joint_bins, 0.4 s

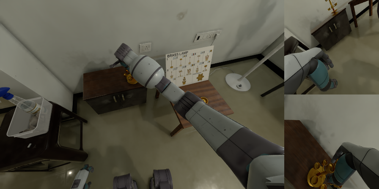R joints 78 9 -47 79 7 -74 21, 892 34 610, 11 -24 -96, 95 32 3, 27, tips 21 25 153, 22 91 154, 9 55 90. L joints -22 15 9 116 21 -23 -4, 200 339 336, -1 0 -100, -100 0 1, 45, tips 21 -25 153, 30 -91 154, 6 -91 154. Torso joints 280. Base. Head -7 58. Camera 246 -8 1214, 52 -6 -85, -12 -99 0

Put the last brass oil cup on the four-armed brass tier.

124 139 128 162 132 105 131 58 128 128 128 128 128 128 128 127 131 128 128 128 128 128 128 128 98 128 128 128 128 128 128 128 128 128 128 128 128 128 128 128
